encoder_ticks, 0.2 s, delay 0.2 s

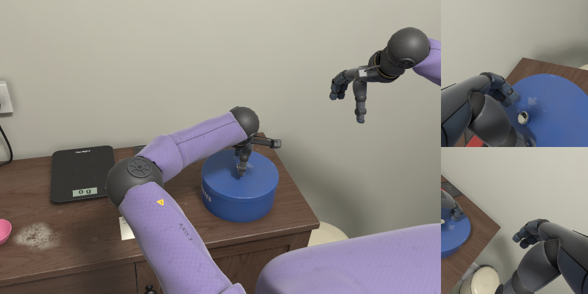R joints 134 29 -80 95 84 -97 64, 562 -121 318, 0 0 -100, 100 0 0, 83, tips 17 -11 104, 26 92 107, 7 92 107. L joints 122 26 -102 90 76 -60 53, 650 81 125, 1 0 -100, -95 30 -1, 60, tips 17 -2 105, 26 -77 106, 7 -77 106. Torso joints 182. Camera -135 405 784, 76 -26 -59, -27 -96 6
3573,2383,1141,3125,3005,943,2779,83,17,-11,104,26,92,107,7,92,107,3437,2345,883,3074,2915,1360,2655,60,17,-2,105,26,-77,106,7,-77,106,182

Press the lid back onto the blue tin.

3573,2384,1139,3125,3005,945,2779,83,17,-11,104,26,92,107,7,92,107,3527,2404,916,3175,2981,1284,2671,59,17,-3,106,26,-78,106,7,-78,106,183
